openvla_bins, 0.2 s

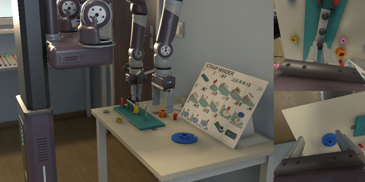R 99 58 1428, 0 96 28, -42 -26 87, 94. L -2 32 1819, 0 96 29, 91 -12 41, 16. Base. Camera 629, 0 -96 -28

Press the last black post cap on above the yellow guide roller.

128 128 128 128 128 128 255 128 131 128 128 128 128 0 128 128 128
